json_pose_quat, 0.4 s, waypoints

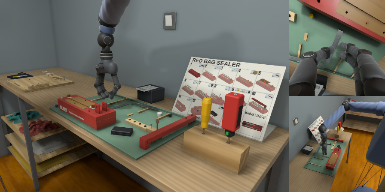R 691 28 90, -1 0 -100, -52 86 0, 12, tips 0 -18 177, 15 16 178, -15 17 178. Camera 261 -917 406, 54 79 -30, 82 -57 0
{"arm": {"position": [0.691, 0.028, 0.090], "rotation": [0.004, 0.268, -0.963, -0.001], "gripper": 0.012, "thumb": [0.000, -0.018, 0.177], "index": [0.015, 0.016, 0.178], "middle": [-0.015, 0.017, 0.178]}}

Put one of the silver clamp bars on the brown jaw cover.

{"arm": {"position": [0.712, 0.026, 0.052], "rotation": [0.000, 0.101, -0.995, 0.001], "thumb": [0.000, -0.018, 0.176]}}
